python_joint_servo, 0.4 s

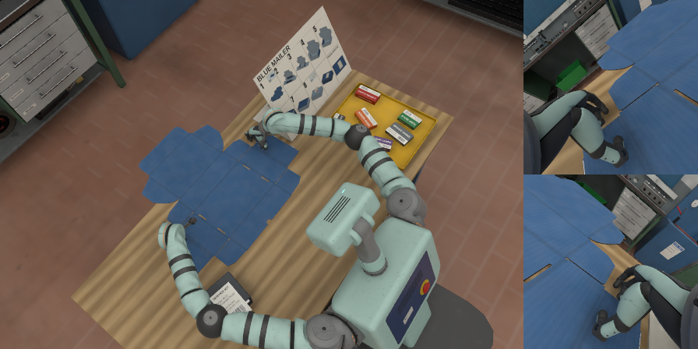R joints 92 56 -49 70 92 -85 65, 750 -236 1, -10 17 -98, 99 -8 -11, 29, tips 13 11 91, 13 68 91, 6 36 62. L joints 105 56 -72 63 102 -72 57, 766 213 1, -11 -16 -98, -99 -2 11, 29, tips 13 -11 91, 13 -67 92, 5 -37 63. Torso joints 69. Base. Camera 76 407 1423, 36 -34 -87, -80 -59 -10
right.servo_j([1.606, 0.980, -0.862, 1.214, 1.599, -1.486, 1.131])
right.gripper.move(0.029)
right.move_thumb(0.013, 0.011, 0.091)
right.move_index(0.013, 0.068, 0.091)
right.move_middle(0.006, 0.036, 0.062)
left.servo_j([1.824, 0.973, -1.252, 1.096, 1.775, -1.252, 1.001])
left.gripper.move(0.029)
left.move_thumb(0.013, -0.011, 0.091)
left.move_index(0.013, -0.067, 0.092)
left.move_middle(0.005, -0.037, 0.063)
torso.move(0.069)
base.move(0.000, 0.000, 0.000)

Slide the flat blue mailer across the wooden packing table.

right.servo_j([1.603, 0.976, -0.863, 1.210, 1.595, -1.481, 1.126])
right.move_index(0.014, 0.067, 0.092)
left.servo_j([1.819, 0.968, -1.252, 1.088, 1.771, -1.247, 0.995])
left.move_thumb(0.012, -0.011, 0.091)
left.move_middle(0.005, -0.037, 0.062)
